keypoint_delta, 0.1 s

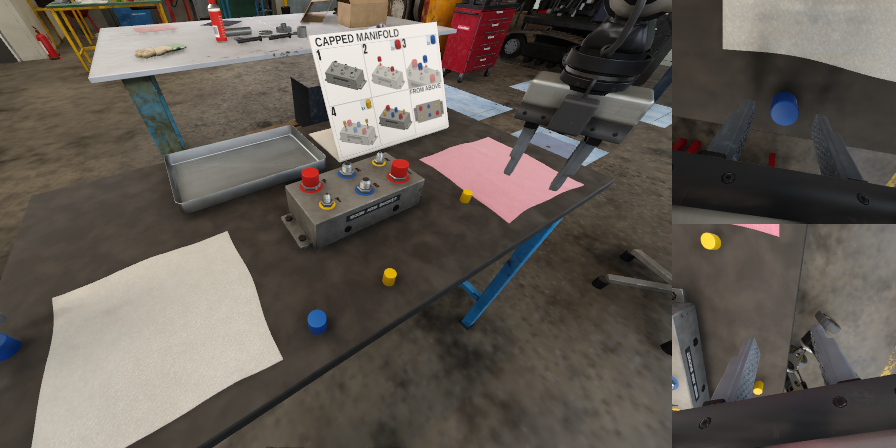R 291 216 323, 0 100 0, 77 0 -64, 50. L -462 346 133, 0 100 0, 50 0 -87, 56. Base. Head 0 45. Camera 384, 0 71 71, 100 0 0

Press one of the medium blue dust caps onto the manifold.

R500500500 L500519500500500500500500500
